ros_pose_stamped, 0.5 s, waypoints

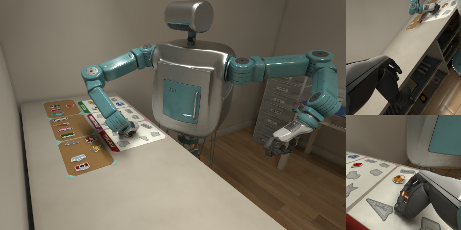R 296 -208 -2, -21 -55 -81, -93 36 0, 6, tips 19 31 106, 18 60 108, 7 44 67. L 273 459 132, 0 0 -100, -77 64 0, 28, tips 16 -17 107, 16 -76 107, 6 -44 75. Base. Camera 983 429 535, -80 -44 -41, -51 86 7
right_pose: {position: {x: 0.2962, y: -0.2078, z: -0.0017}, orientation: {x: 0.540, y: -0.784, z: 0.175, w: 0.253}}
right_gripper: {position: 0.0062}
right_thumb: {thumb_x: 0.0194, thumb_y: 0.0307, thumb_z: 0.1062}
right_index: {index_x: 0.0185, index_y: 0.0603, index_z: 0.1081}
right_middle: {middle_x: 0.0067, middle_y: 0.0436, middle_z: 0.0666}
left_pose: {position: {x: 0.2728, y: 0.4589, z: 0.1318}, orientation: {x: 0.422, y: -0.906, z: 0.001, w: 0.001}}
left_gripper: {position: 0.0282}
left_thumb: {thumb_x: 0.0164, thumb_y: -0.0169, thumb_z: 0.1066}
left_index: {index_x: 0.0163, index_y: -0.0765, index_z: 0.1072}
left_middle: {middle_x: 0.0063, middle_y: -0.0436, middle_z: 0.0748}
base: {forward: 0.0000, left: 0.0000, turn_left: 0.000}

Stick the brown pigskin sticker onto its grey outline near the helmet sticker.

right_pose: {position: {x: 0.2960, y: -0.2078, z: -0.0021}, orientation: {x: 0.539, y: -0.784, z: 0.175, w: 0.254}}
right_gripper: {position: 0.0288}
right_thumb: {thumb_x: 0.0162, thumb_y: 0.0174, thumb_z: 0.1071}
right_index: {index_x: 0.0162, index_y: 0.0755, index_z: 0.1072}
right_middle: {middle_x: 0.0067, middle_y: 0.0436, middle_z: 0.0728}
left_pose: {position: {x: 0.2729, y: 0.4590, z: 0.1318}, orientation: {x: 0.422, y: -0.906, z: 0.001, w: 0.001}}
left_gripper: {position: 0.0283}
left_thumb: {thumb_x: 0.0166, thumb_y: -0.0170, thumb_z: 0.1060}
left_index: {index_x: 0.0163, index_y: -0.0766, index_z: 0.1072}
left_middle: {middle_x: 0.0063, middle_y: -0.0436, middle_z: 0.0749}
base: {forward: 0.0001, left: 0.0000, turn_left: 0.000}
